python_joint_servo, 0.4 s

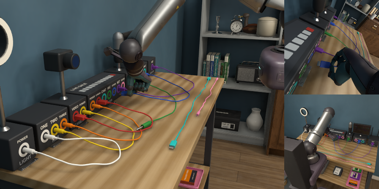R joints 6 65 32 85 102 -70 -15, 596 13 830, 23 -2 -97, -12 -99 0, 0, tips 16 38 106, 19 53 108, 7 45 62, -10 43 56, -22 42 51. Torso joints 726. Base. Camera 184 998 1196, 33 -89 -32, -94 -35 0
arm.servo_j([0.108, 1.142, 0.553, 1.485, 1.778, -1.229, -0.262])
arm.gripper.move(0.000)
arm.move_thumb(0.016, 0.038, 0.106)
arm.move_index(0.019, 0.053, 0.108)
arm.move_middle(0.007, 0.045, 0.062)
arm.move_ring(-0.010, 0.043, 0.056)
arm.move_little(-0.022, 0.042, 0.051)
torso.move(0.726)
base.move(0.000, 0.000, 0.000)

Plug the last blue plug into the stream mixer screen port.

arm.servo_j([0.162, 1.149, 0.594, 1.449, 1.840, -1.196, -0.278])
arm.move_thumb(0.020, 0.054, 0.097)
arm.move_index(0.022, 0.039, 0.098)
arm.move_ring(-0.011, 0.043, 0.056)
arm.move_little(-0.021, 0.041, 0.051)
